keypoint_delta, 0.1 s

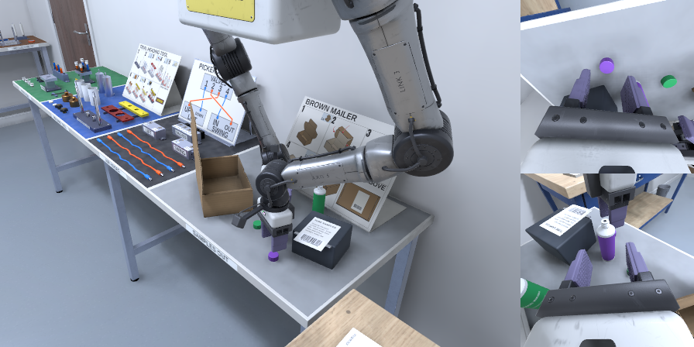R 49 597 922, -1 21 -98, -99 -11 -1, 55. L 36 624 766, 0 100 0, -39 0 92, 50. Base. Camera 688, 0 49 87, 100 0 0

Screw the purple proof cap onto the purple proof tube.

R511525489488484493487499504 L500500500 B500500500
